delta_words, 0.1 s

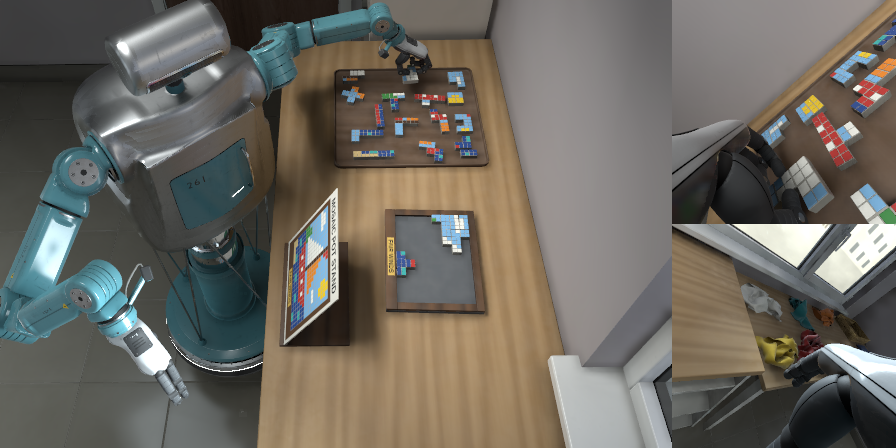R -332 1069 428, 0 100 0, 65 0 -76, 96, tips 15 -12 123, 21 106 124, 4 106 125. L 211 1248 1432, 0 100 0, -99 0 -10, 8, tips 18 -30 107, 18 -63 108, 7 -44 66. Base. Camera 1299, -1 82 58, 100 2 0

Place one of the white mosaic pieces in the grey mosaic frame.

R right 0 L right 2 up 4 near 58 cw 1 close 8t500491496i502510495m500500498 B500500500
